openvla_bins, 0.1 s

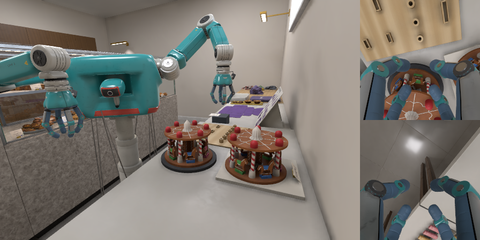R -350 36 549, 3 96 26, 78 14 -61, 40, tips 0 -27 123, 27 0 123, 0 26 123, -27 0 123. L 199 -90 841, 4 95 32, 100 -3 -4, 40, tips 0 26 123, 26 0 124, 0 -27 123, -27 0 123. Base. Camera 1224, -5 -96 -27

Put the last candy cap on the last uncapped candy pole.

128 128 128 128 128 128 81 128 128 128 128 128 128 128 128 128 128 128 128 136 125 130 126 120 127 80 128 128 128 128 128 128 128 128 128 128 128 128 128 128 128
